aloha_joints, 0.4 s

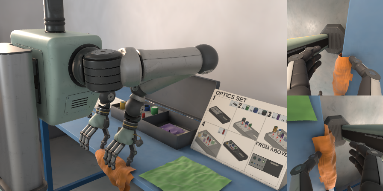R joints 95 20 -124 129 -56 1 16, 249 -86 33, -31 2 -95, -95 5 31, 74, tips 0 -46 145, 23 46 147, 0 46 147, -23 46 146. L joints 90 25 -119 128 -64 1 5, 261 110 32, -31 2 -95, 95 -6 -31, 74, tips 0 47 145, 23 -46 147, 0 -46 147, -23 -45 147. Torso joints 795. Base. Camera -414 -899 647, 66 69 -30, 72 -69 2
[1.579, 0.435, -2.082, 2.227, -1.120, 0.018, 0.087, 0.59, 0.000, 0.047, 0.145, 0.023, -0.046, 0.147, 0.000, -0.046, 0.147, -0.023, -0.045, 0.147, 1.653, 0.348, -2.170, 2.248, -0.969, 0.019, 0.274, 0.59, 0.000, -0.046, 0.145, 0.023, 0.046, 0.147, 0.000, 0.046, 0.147, -0.023, 0.046, 0.146, 0.795, 0.000, 0.000, 0.000]

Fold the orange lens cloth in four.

[1.591, 0.435, -2.080, 2.138, -1.125, 0.075, 0.009, 0.62, 0.000, 0.051, 0.145, 0.023, -0.046, 0.147, 0.000, -0.046, 0.147, -0.023, -0.046, 0.147, 1.677, 0.356, -2.185, 2.163, -0.959, 0.089, 0.195, 0.63, 0.000, -0.050, 0.145, 0.023, 0.046, 0.147, 0.000, 0.046, 0.147, -0.023, 0.047, 0.146, 0.795, 0.000, 0.000, 0.000]
